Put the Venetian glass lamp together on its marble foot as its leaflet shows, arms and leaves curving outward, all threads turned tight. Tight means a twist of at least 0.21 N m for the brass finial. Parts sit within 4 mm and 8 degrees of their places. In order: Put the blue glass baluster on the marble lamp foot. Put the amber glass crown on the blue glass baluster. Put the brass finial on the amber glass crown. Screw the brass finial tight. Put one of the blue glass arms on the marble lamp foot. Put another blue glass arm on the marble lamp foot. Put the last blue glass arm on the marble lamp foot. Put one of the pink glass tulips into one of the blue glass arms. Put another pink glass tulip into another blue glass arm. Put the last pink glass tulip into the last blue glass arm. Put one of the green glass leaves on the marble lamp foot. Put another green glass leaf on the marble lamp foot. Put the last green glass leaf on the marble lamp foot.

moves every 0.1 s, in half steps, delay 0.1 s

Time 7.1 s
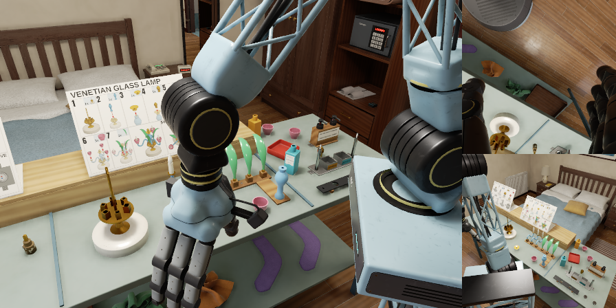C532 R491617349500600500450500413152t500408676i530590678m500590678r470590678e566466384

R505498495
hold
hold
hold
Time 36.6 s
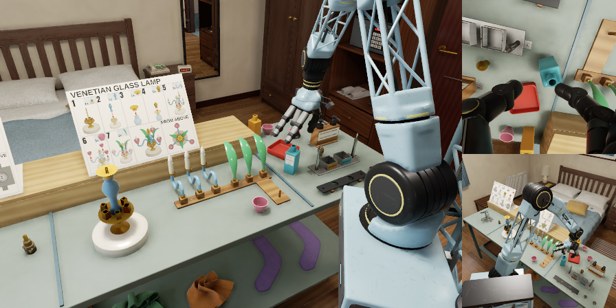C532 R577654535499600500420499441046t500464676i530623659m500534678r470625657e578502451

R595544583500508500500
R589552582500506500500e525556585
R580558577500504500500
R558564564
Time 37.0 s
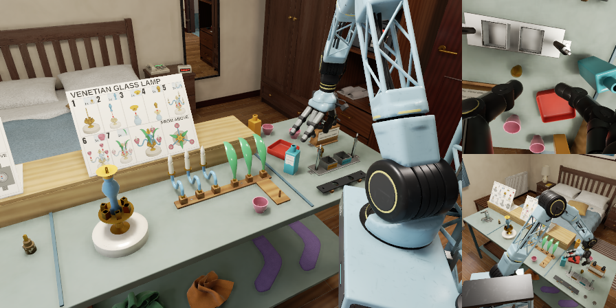C532 R595663550499600499417498444046t500464676i530623659m500534678r470625657e584513469

R535568549502502500500
R514562526
R501548510
R496526501
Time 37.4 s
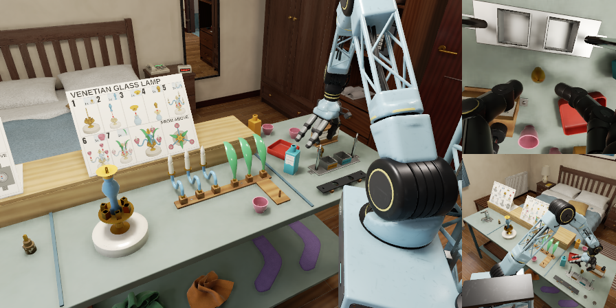C532 R604678561499600498416498446046t500464676i530623659m500534678r470625657e588525482

hold
R498500498502500500500
hold
hold
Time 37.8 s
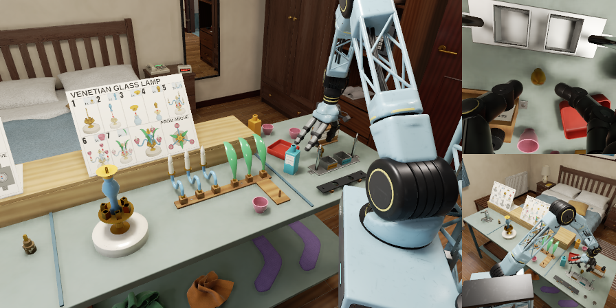C532 R603680561499600499416499446046t500464676i530623659m500534678r470625657e588526484

hold
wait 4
R498516500
R496532503
R496542503
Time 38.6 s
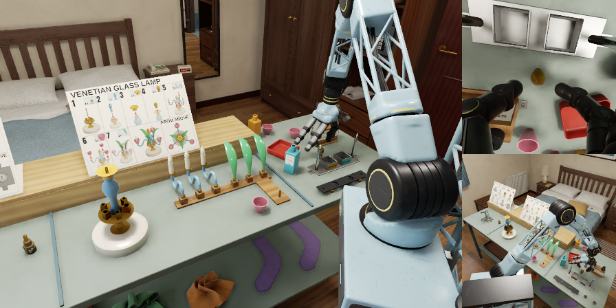C532 R603681561499600499416499446046t500464676i530623659m500534678r470625657e588527484

R498538502
R500534498
R500528500
R500518500
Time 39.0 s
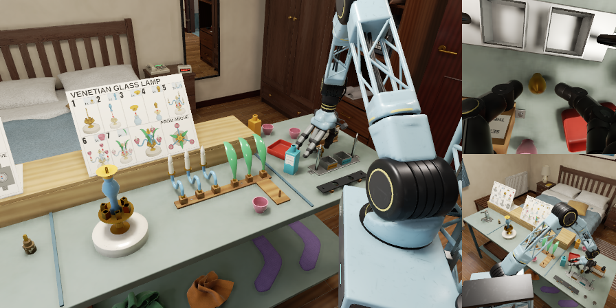C532 R603688562499600499416499446046t500464676i530623659m500534678r470625657e588531488

Re492504501
hold
hold
R502498500t500501500m500499500
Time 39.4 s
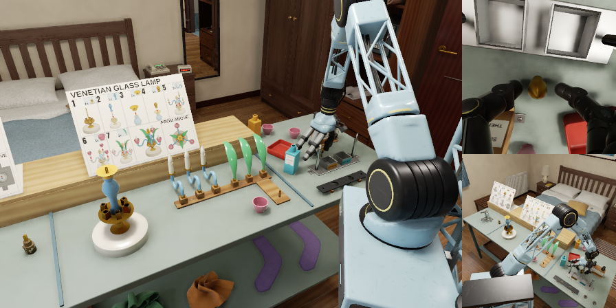C532 R603691562499600499416499446046t500464676i530623659m500534678r470625657e588533489

R502498500502500500500t500505500m500495500
Rt500508500m500492500
Rt500510500m500490500
Rt500511500m500489500
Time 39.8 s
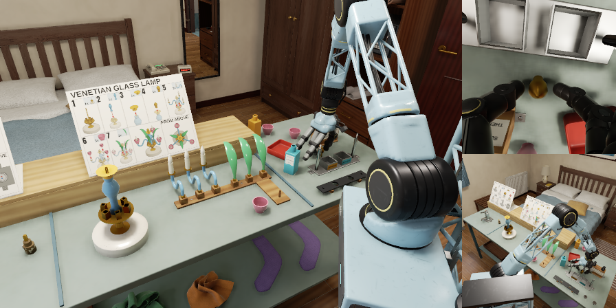C532 R603691562499600500416499446041t500467676i530623659m500531678r470625657e588532489

Rt500501500m500498500
R500500500t500503499i500499500m500495498r500497503
Rt500507497i500496503m500488495r500493506
Rt500510496i500493506m500485494r500493506
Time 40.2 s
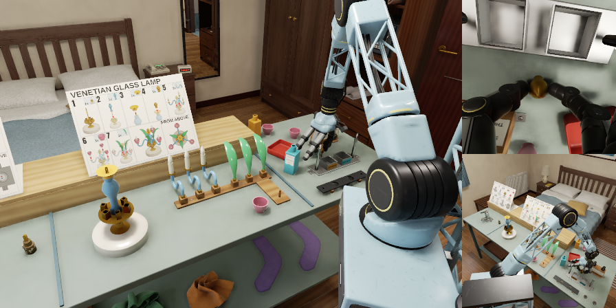C532 R603691562499600500416499446026t500474676i530622659m500523678r470624657e588532489

Ri500494505r500492506
R500496500t500511497i500495504m500485495r500492506
R500478500t500510497i500495503r500492506
R500456500i500496503r500492505
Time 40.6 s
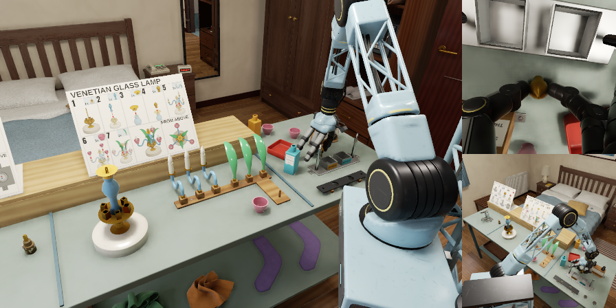C532 R603691562499600500416499446023t500475675i530614666m500521677r470616664e588533489

R498430498500498500500r500492505
R492410499500496500500i500501499r500493504
R480390499500492500500r500492504
R463378493498486500500
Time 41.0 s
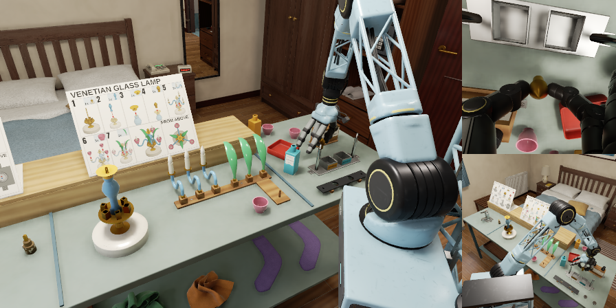C532 R602678562499600501417500444022t500475675i530607671m500521677r470605671e588525483

R443380484498480500500r500494503e476442431
R428390476500474498500r500494503
R412404466500468498500
R401414460498466500500
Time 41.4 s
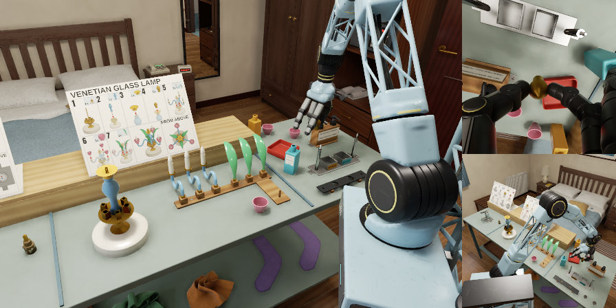C532 R592654559499600501425500434022t500475675i530603674m500521677r470597675e584512468

R396426452498464500500
R391434447498464498500
R389442443500464498500
R388448441498464500500
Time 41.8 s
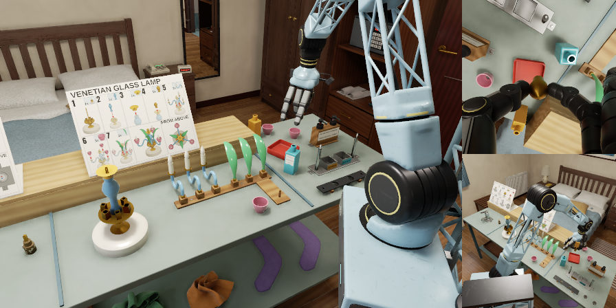C532 R570638549500600500445500417022t500475675i530603674m500521677r470595677e580504453

R388454437498464500500
R388458437498464500500
R386462436500464500500
R385466434498466500500
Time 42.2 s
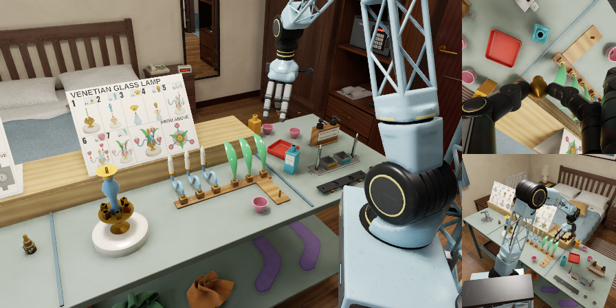C532 R547628536500600500468500405022t500475675i530603674m500521677r470595677e577498442

R387470432498466500500
R387472432498464500500
R387474430498464500500
R387476430500464500500
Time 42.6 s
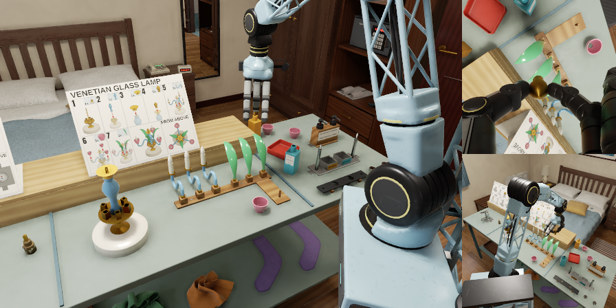C532 R523621522501600500494500400022t500475675i530603674m500521677r470595677e574496434

R387478430500464500500
R386480428498464500500
R388484425498466500500
R388486425498466502500
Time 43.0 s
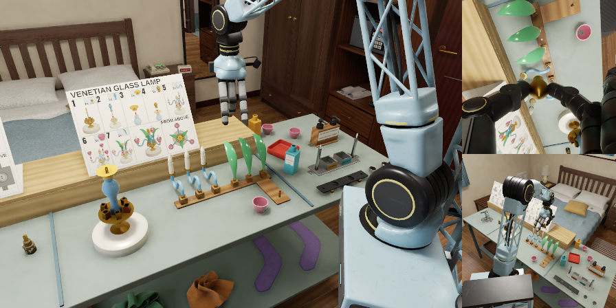C532 R499617507501600500520500402022t500475675i530603674m500521677r470595677e569496430

R388486423498464502500
R390486425500464500500
R390490423500464500500
R390492421498466500500
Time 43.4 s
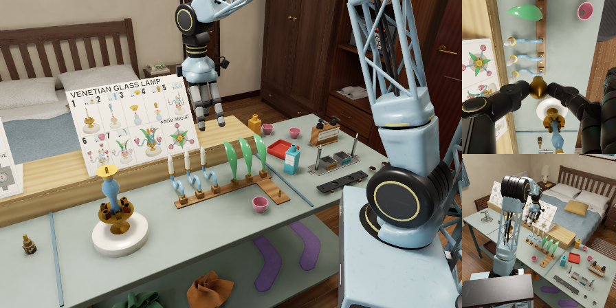C532 R479614493501600500541499409022t500475675i530603674m500521677r470595677e561498429

R391492421498466500500
R391494421498464502500e445522494
R393496417500464502500
R395498414500466502500
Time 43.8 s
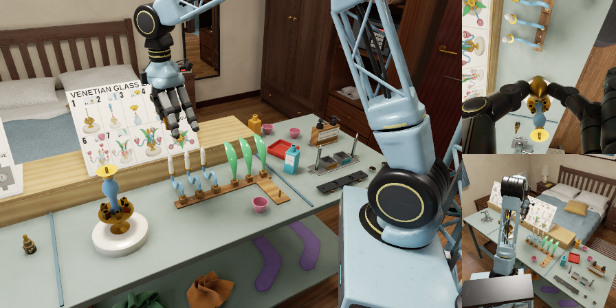C532 R453612474502600499566498425022t500475675i530603674m500521677r470595677e550502429

R395500414500470500500
R399502414498474500500
R407506415498480502500
R420510421500488502500
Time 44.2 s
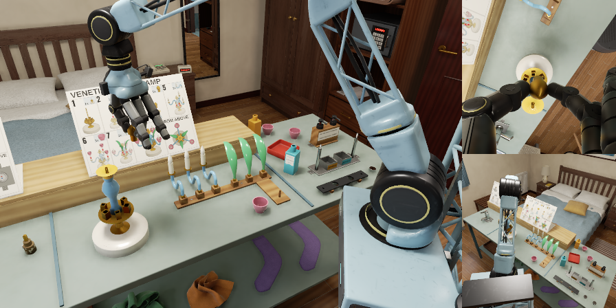C532 R431612456503600500581498441022t500475675i530603674m500521677r470595677e536509428

R442516434500494502500
R462524447500496502500
R484530470
R496530488
